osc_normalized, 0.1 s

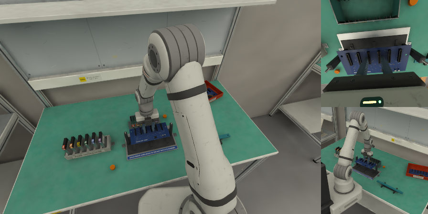R 465 185 109, -12 -3 -99, 19 -98 1, 35. Base. Camera 4 146 775, 68 -4 -73, -5 -100 0

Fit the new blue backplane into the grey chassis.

[0.001, -0.001, -0.085, 0.000, 0.000, 0.000, 0.54, 0.000, 0.000, 0.000]
